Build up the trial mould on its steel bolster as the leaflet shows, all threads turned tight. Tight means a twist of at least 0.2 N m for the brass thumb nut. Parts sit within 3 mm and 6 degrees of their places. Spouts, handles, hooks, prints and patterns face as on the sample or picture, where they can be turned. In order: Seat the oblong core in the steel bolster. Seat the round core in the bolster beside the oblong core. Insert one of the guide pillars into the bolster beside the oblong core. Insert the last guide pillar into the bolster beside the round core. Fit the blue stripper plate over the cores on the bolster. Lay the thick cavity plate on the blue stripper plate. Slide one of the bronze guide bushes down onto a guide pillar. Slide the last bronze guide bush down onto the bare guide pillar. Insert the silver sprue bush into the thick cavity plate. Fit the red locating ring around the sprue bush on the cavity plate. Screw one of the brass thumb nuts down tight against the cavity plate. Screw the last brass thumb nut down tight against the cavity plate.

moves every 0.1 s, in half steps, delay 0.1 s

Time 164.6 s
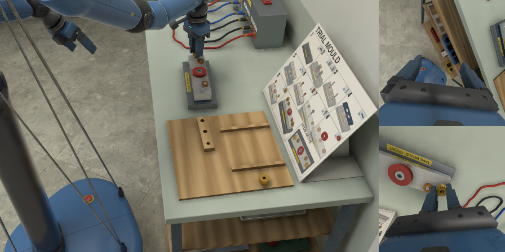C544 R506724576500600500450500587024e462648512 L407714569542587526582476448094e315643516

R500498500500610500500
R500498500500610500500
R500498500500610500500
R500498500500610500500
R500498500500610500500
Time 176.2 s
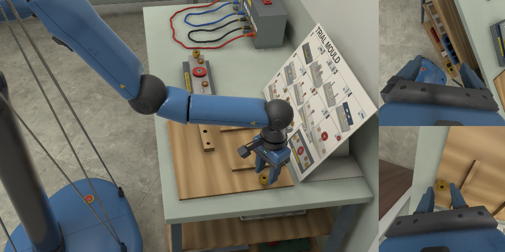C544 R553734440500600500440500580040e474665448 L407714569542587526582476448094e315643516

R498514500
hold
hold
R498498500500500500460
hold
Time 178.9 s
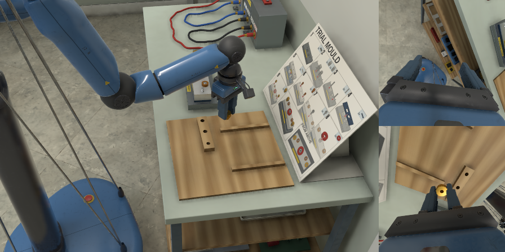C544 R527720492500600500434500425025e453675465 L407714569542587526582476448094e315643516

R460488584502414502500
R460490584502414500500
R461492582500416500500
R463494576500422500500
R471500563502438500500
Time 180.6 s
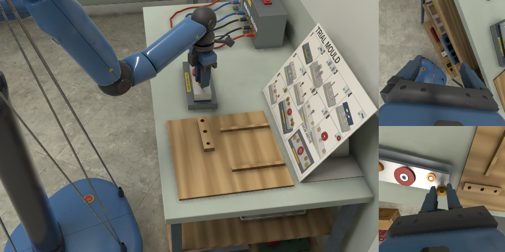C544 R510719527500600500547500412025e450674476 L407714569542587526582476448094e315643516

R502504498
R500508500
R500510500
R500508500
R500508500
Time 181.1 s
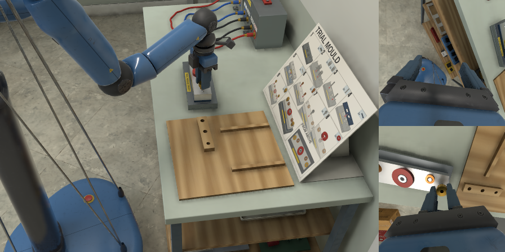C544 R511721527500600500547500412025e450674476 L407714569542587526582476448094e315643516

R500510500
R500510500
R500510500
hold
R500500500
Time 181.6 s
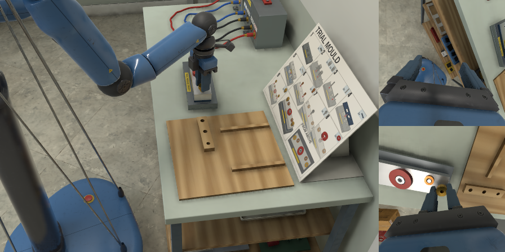C544 R511723527500600500547500412025e450674476 L407714569542587526582476448094e315643516

hold
hold
hold
hold
hold
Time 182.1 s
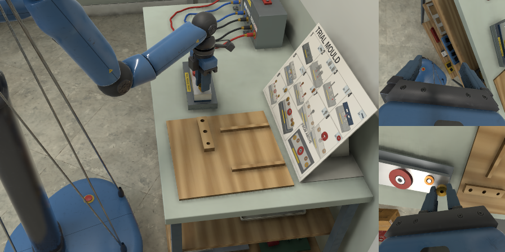C544 R511723527500600500547500412025e450674476 L407714569542587526582476448094e315643516

R502500500500546500500
R500500500500592500500
R500500500500608500500
R500500500500610500500
R500500500500610500500
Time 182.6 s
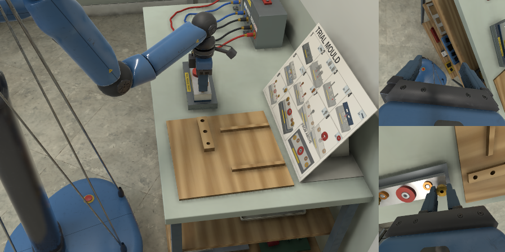C544 R511723527500600500494500400025e450674476 L407714569542587526582476448094e315643516

R500500500500610500500
R502500500500610500500
R502498500500612500500
R502498500500612500500
R502498500500610500500
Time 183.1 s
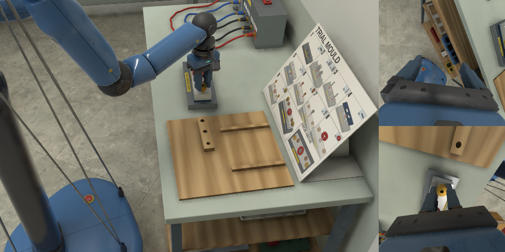C544 R511723527500600500410500456025e450674476 L407714569542587526582476448094e315643516

R502498502500610500500
R502498502500610500500
R502498500500610500500
R502498500500610500500
R502498500500610500500
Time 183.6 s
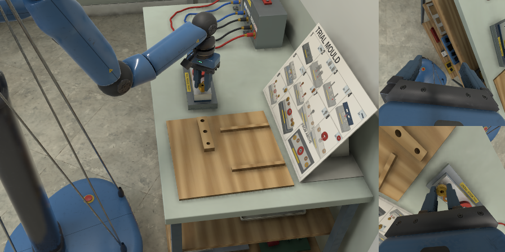C544 R511723527500600500417500555025e450674476 L407714569542587526582476448094e315643516

R502498500500610498500
R502498500500610498500
R502498500500610500500
R502498500500612500500
R502498500500612498500
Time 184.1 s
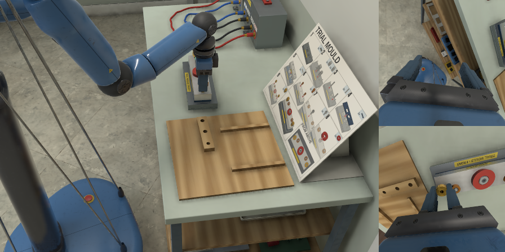C544 R511723527499600500506500600025e450674476 L407714569542587526582476448094e315643516

R502498500500610498500
R502498500500610500500
R502498500500610500500
R502498500500610500500
R502498500500610500500
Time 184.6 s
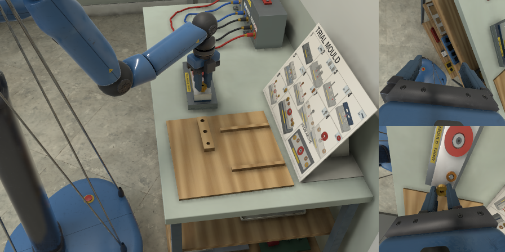C544 R511723527499600500590500544025e450674476 L407714569542587526582476448094e315643516

R502498500500610500511
R502498500500610500500
R502498500500596500500
R502498500500518500500
R502498500500434498500
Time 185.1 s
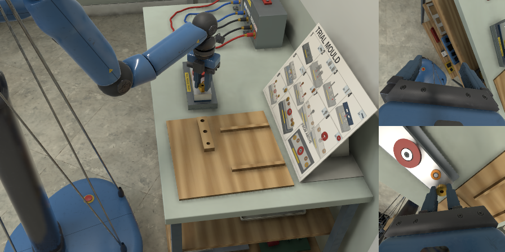C544 R511723527499600500585501448025e450674476 L407714569542587526582476448094e315643516

R498500500500396500500
R498500500500390500500
R500500500500390500500
R500500500500390500500
R498500500500390500500
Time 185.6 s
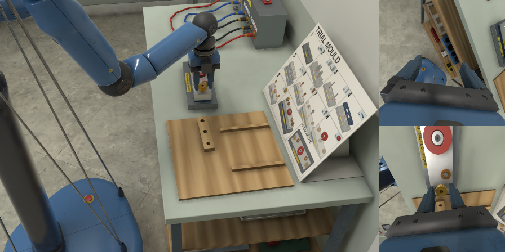C544 R511723527500600500595500530036e450674476 L407714569542587526582476448094e315643516

R498500500500390500500
R500500500500390500500
R500500500500392500500
R500498500500392500500
R500500500500390500500
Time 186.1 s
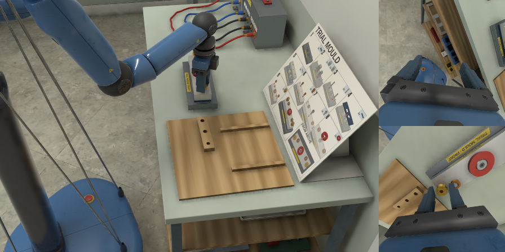C544 R511723527500600500522500598036e450674476 L407714569542587526582476448094e315643516

R500500500500390500500
R500500500500390500500
R500500500500390500500
R500500500500390500500
R500498500500390500500
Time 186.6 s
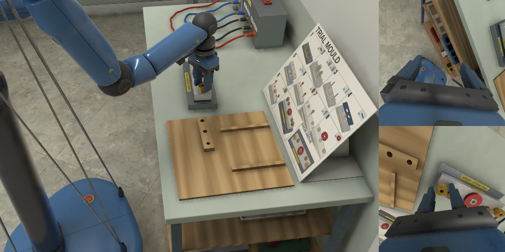C544 R511723527500600500420500560036e450674476 L407714569542587526582476448094e315643516

R500498500500390500500
R500500500500390500500
R500500498500390500500
R500500500500390500500
R500500500500390500500
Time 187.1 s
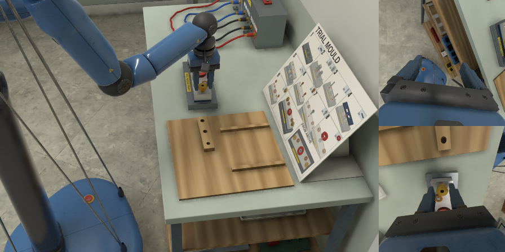C544 R511723527500600500405500470036e450674476 L407714569542587526582476448094e315643516

R500500500500390500500
R500500500500390500500
R500500500500390500500
R500500500500390500464
R500498500500390500500
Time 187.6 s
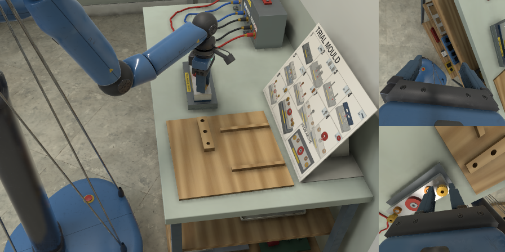C544 R511723527500600500478500402036e450674476 L407714569542587526582476448094e315643516

R500498500502398500500
R500500500502436500500
R500500500500478500500
hold
hold
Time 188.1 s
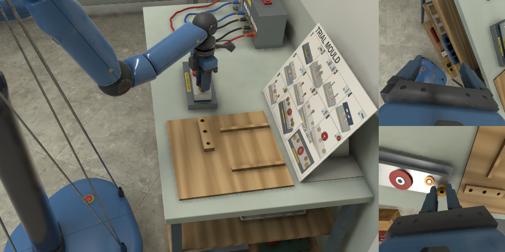C544 R511723527500600500546500411024e450674476 L407714569542587526582476448094e315643516

hold
hold
R500500500500546500500
R500500500500594500500
R498500500500610500500
R498500500500610500500
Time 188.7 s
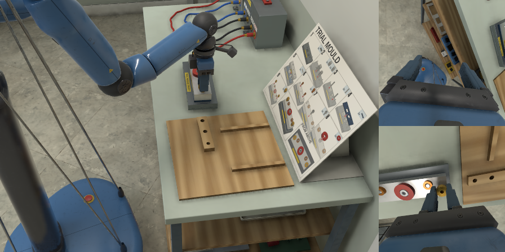C544 R511723527500600500492500400024e450674476 L407714569542587526582476448094e315643516

R498500500500608500500
R500500502500610500500
R500500502500610500500
R500500502500610500500
R500500502500610500500
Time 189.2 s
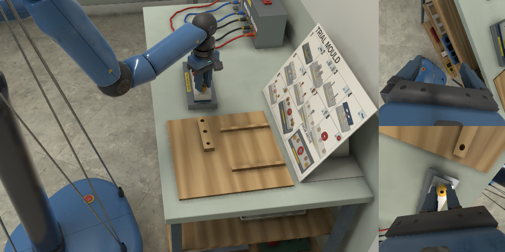C544 R511723526500600500415500447024e450674476 L407714569542587526582476448094e315643516

R500500502500610500500
R502500502500610500500
R502500502500610500500
R502500502500610500500
R502500502500610500500
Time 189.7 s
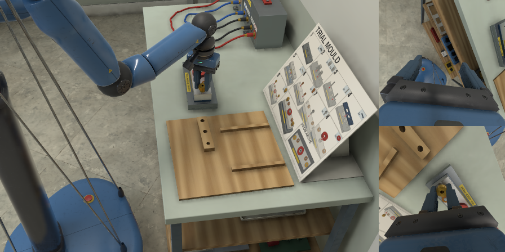C544 R511723526500600500412500547024e450674476 L407714569542587526582476448094e315643516

R502500502500610500500
R504500502500610500500
R504500502500610500500
R504500502500610500500
R504500500500610500500
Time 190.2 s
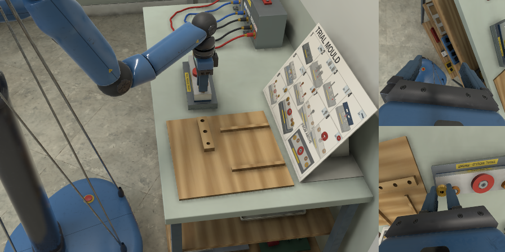C544 R510723527499600500496500600024e450674476 L407714569542587526582476448094e315643516

R504500500500612500500
R504498500500610500500
R504498500500610500500
R504498498498612500500
R502498498498610500500
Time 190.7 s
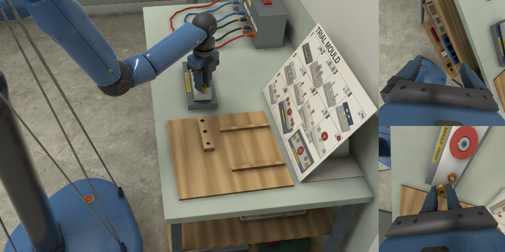C544 R511723527499600500590500544024e450674476 L407714569542587526582476449094e315643516

R502498498498610500500
R502498498500610500512
R502498498500610500500
R500498498498596500500
R500498498498518500500
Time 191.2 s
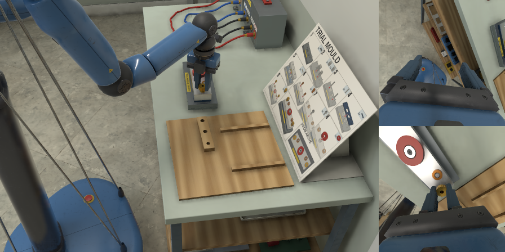C544 R511723527500600500589500454025e450674476 L407714569542587526582476448094e315643516

R500498500500434500500
R500500500500396500500
R500500500500390500500
R500500500500390500500
R500500500500390500500
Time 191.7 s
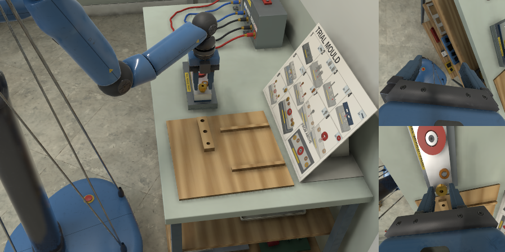C544 R511723527500600500598500519036e450674476 L407714569542587526582476448094e315643516

R500500500500390500500
R500500500500390500500
R500500500500390500500
R500500500500390502500
R500500500500390502500
